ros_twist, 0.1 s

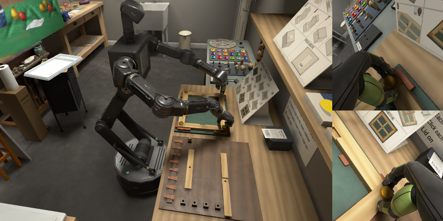R 613 -183 49, 0 0 -100, 89 45 0, 31, tips 15 24 125, 24 70 125, 7 70 125, -10 40 65, -21 39 57. L 609 173 51, -1 0 -100, -19 -98 0, 30, tips 15 -25 124, 24 -69 125, 6 -71 125, -10 -40 62, -21 -39 55. Base. Camera 469 -1187 926, -16 77 -61, 98 18 -3

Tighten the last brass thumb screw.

right_twist: {linear: {x: 0.009, y: -0.002, z: 0.001}, angular: {x: 0.04, y: -0.03, z: 0.07}}
right_gripper: {position: 0.031}
right_thumb: {thumb_x: 0.000, thumb_y: 0.000, thumb_z: 0.000}
right_index: {index_x: 0.000, index_y: 0.000, index_z: 0.000}
right_middle: {middle_x: 0.000, middle_y: 0.000, middle_z: 0.000}
right_ring: {ring_x: 0.000, ring_y: 0.000, ring_z: 0.000}
right_little: {little_x: 0.000, little_y: 0.000, little_z: 0.000}
left_twist: {linear: {x: 0.000, y: 0.000, z: 0.000}, angular: {x: 0.00, y: 0.00, z: 0.00}}
left_gripper: {position: 0.028}
left_thumb: {thumb_x: 0.000, thumb_y: 0.000, thumb_z: 0.000}
left_index: {index_x: 0.000, index_y: 0.000, index_z: 0.000}
left_middle: {middle_x: 0.001, middle_y: 0.013, middle_z: 0.008}
left_ring: {ring_x: 0.000, ring_y: 0.000, ring_z: 0.000}
left_little: {little_x: 0.000, little_y: 0.000, little_z: 0.000}
cmd_vel: {linear: {x: 0.000, y: 0.000}, angular: {z: 0.00}}
